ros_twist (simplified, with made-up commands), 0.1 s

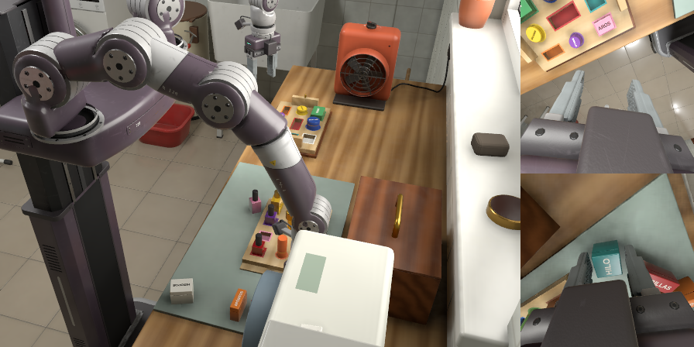R 523 -157 887, 0 0 -100, -41 -91 0, 46. L 234 470 1061, 0 0 -100, -58 -82 0, 60. Base. Camera 635 -853 1722, -23 77 -60, 95 30 1

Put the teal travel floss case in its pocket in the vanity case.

right_twist: {linear: {x: 0.000, y: 0.000, z: 0.000}, angular: {x: 0.00, y: 0.00, z: 0.00}}
right_gripper: {position: 0.006}
left_twist: {linear: {x: 0.000, y: 0.000, z: 0.000}, angular: {x: 0.00, y: 0.00, z: 0.00}}
left_gripper: {position: 0.060}
cmd_vel: {linear: {x: 0.000, y: 0.000}, angular: {z: 0.00}}
